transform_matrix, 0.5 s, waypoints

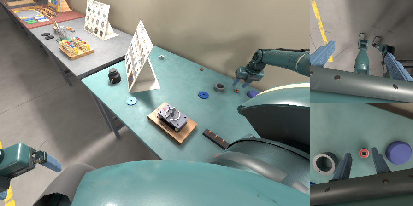R 348 -751 48, 17 -17 -97, -70 -72 1, 44. L 318 200 153, -1 0 -100, 0 -100 0, 110. Base. Head -30 48. Camera 98 -40 527, 58 -33 -74, -50 -87 0
right matrix: 0.698 -0.696 0.168 0.348 -0.674 -0.718 -0.174 -0.751 0.241 0.008 -0.970 0.048; gripper: 0.044
left matrix: 1.000 0.001 -0.008 0.318 0.001 -1.000 0.001 0.200 -0.008 -0.001 -1.000 0.153; gripper: 0.110
base: 0.000 0.000 0.000
head: -0.524 0.838

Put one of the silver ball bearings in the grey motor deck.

right matrix: 0.701 -0.694 0.167 0.347 -0.672 -0.720 -0.174 -0.753 0.241 0.010 -0.970 0.016
left matrix: 1.000 0.001 -0.008 0.318 0.001 -1.000 0.002 0.200 -0.008 -0.002 -1.000 0.154
